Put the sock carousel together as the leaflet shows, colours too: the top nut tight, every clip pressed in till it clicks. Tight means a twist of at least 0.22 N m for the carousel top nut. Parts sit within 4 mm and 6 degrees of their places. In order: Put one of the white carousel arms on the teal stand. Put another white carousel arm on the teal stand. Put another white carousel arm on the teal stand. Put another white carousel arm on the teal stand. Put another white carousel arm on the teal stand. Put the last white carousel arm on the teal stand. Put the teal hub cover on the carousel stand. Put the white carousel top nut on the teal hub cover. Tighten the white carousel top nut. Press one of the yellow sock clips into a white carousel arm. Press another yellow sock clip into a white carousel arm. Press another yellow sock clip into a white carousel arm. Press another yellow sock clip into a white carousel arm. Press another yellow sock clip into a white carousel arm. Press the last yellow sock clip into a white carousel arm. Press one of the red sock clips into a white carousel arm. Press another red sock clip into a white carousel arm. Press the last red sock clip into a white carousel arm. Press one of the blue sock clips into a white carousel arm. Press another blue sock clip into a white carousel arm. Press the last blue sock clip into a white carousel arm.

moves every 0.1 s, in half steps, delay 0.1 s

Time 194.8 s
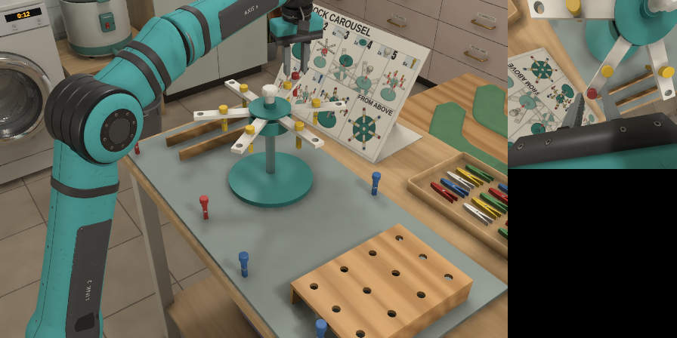C538 R521645530500600500405500467031

R378470502500492500500
R349486501500490500500
R337500502500490500500
R333512501500490500500
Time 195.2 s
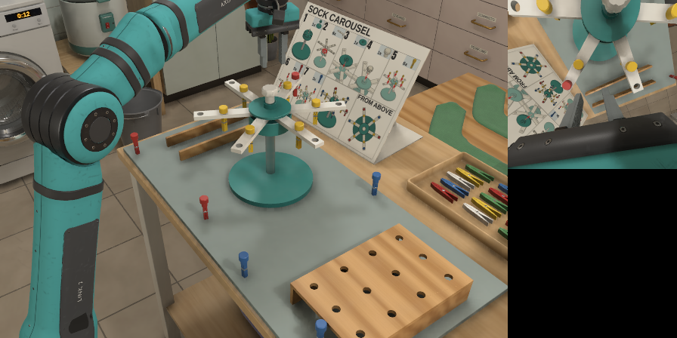C538 R505640531500600500407500464035

R330520500500490500500
R332530498500490500500
R333540495501490502500
R336552492501490502500
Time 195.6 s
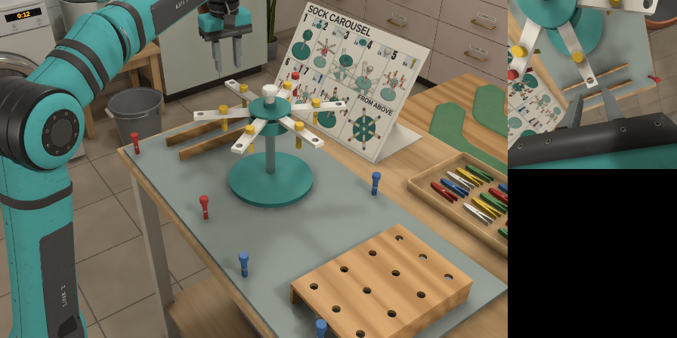C538 R478643531501600499409501459035

R340560489502490501500
R345570486502490501500
R349578485502490501500
R353584484502490501500
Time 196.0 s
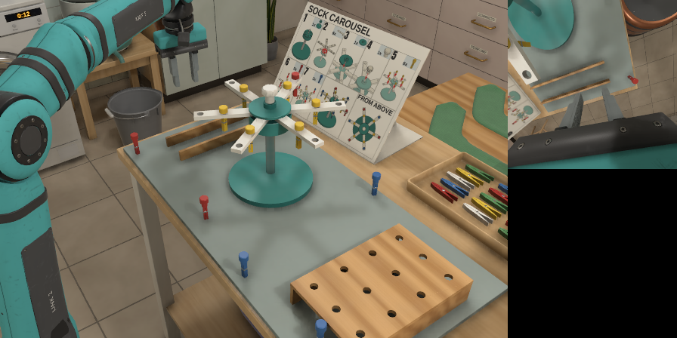C538 R453653530501600500411501454035

R357590485501490502500
R370592485501492502500
R387592487501492502500
R419578491
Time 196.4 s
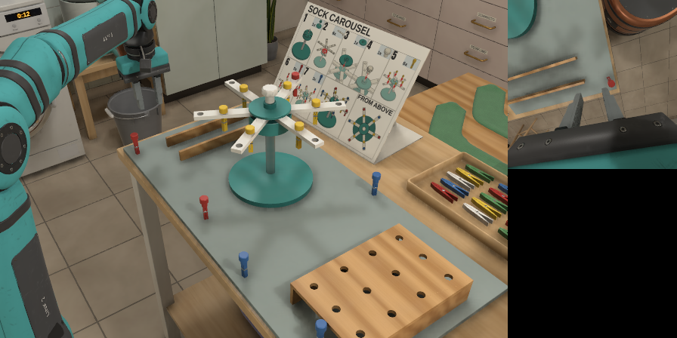C538 R431667528501600500414501449035

R450562493
R476538496
hold
hold
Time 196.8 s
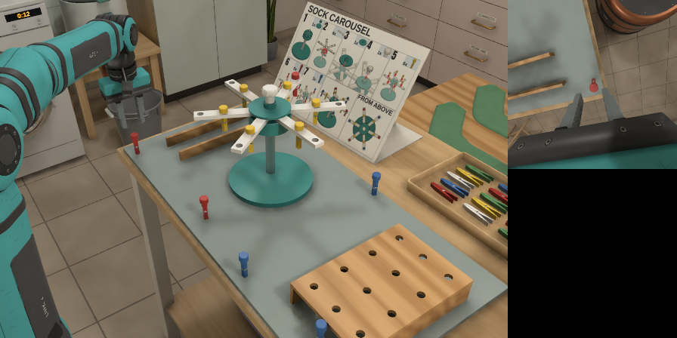C538 R421678527501600500415501448035

hold
R499498498
hold
R499500498
R499514498
R499530498
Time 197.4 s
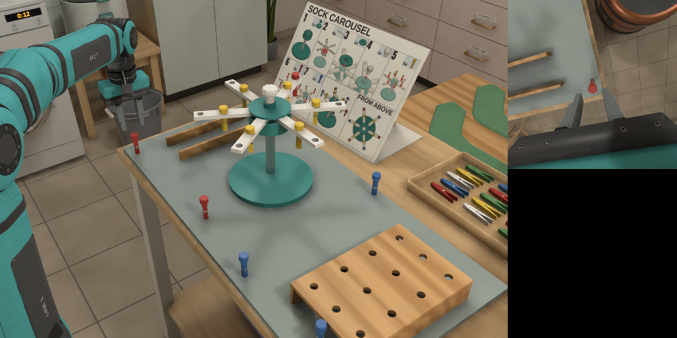C538 R420679527500600500415500448035

R499544498
R499546496
R499534496
R497516497500500500500
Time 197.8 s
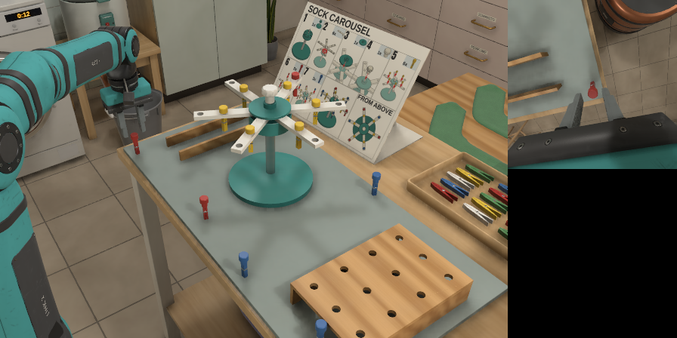C538 R421685527500600500415500448035

hold
hold
R499498498500500500465
hold
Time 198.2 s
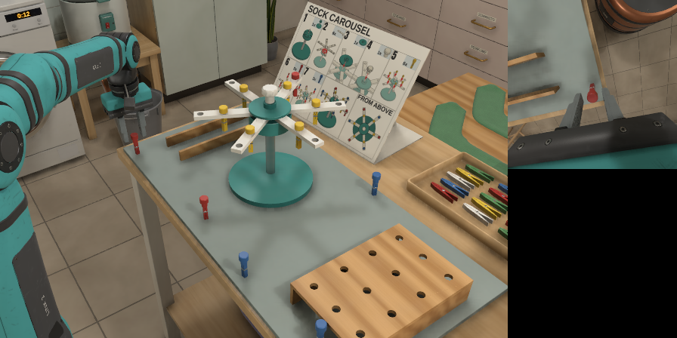C538 R420687527500600500415500448035

hold
hold
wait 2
R499486498
R503470495
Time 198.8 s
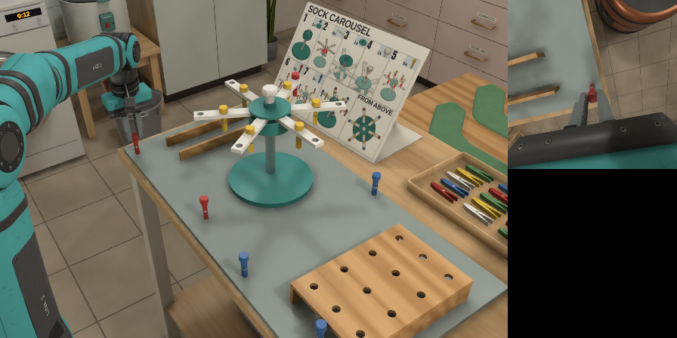C538 R420687527500600500415500448017

R516442483
R533418470
R556398456
R572386445
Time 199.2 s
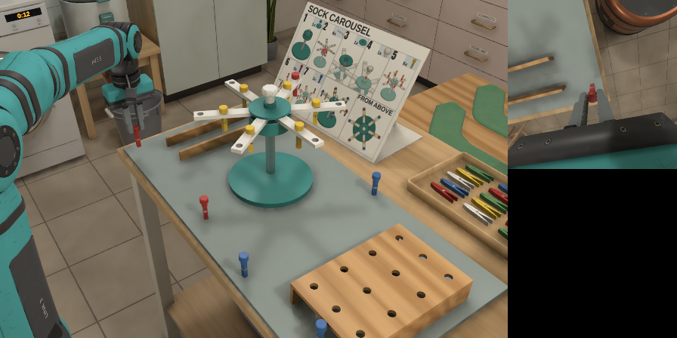C538 R425676524500600500415500448017

R585382438500500500500
R590382434
R591384432
R593384429
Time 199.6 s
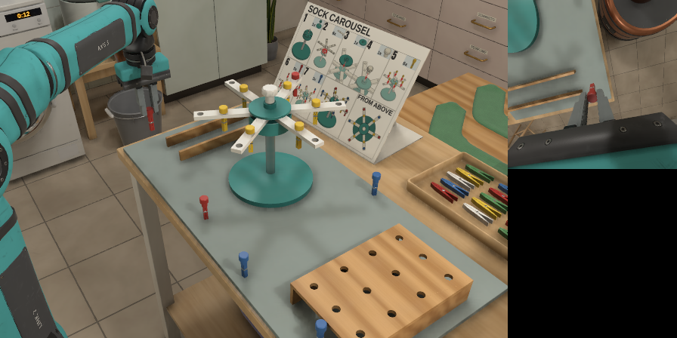C538 R439658514499600501415500447017

R595386429
R597388428
R598396426
R598406424
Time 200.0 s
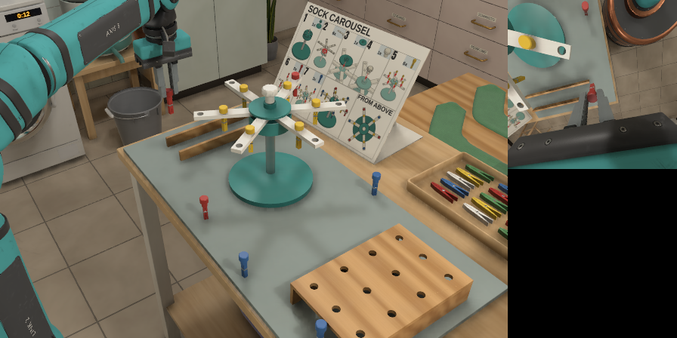C538 R452643505499600501415500447017

R589434429
R575462439
R551494457
R529514476
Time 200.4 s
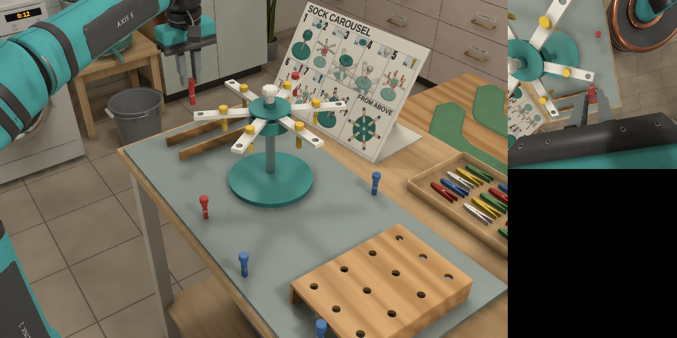C538 R466633494499600501415500447017

R511518489
R503512495499500498500
hold
hold
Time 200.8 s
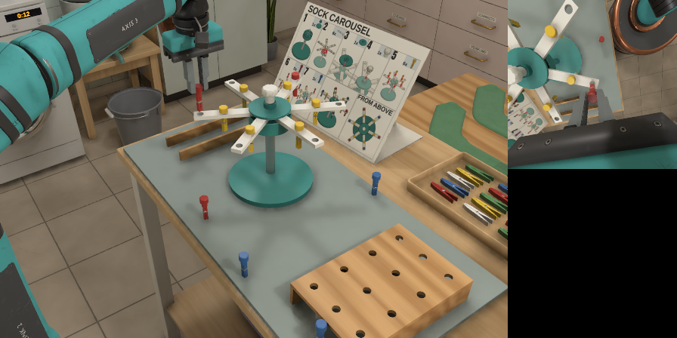C538 R468636493500600500415500448017

hold
R499506496
R499516496
R499532496
R498544499
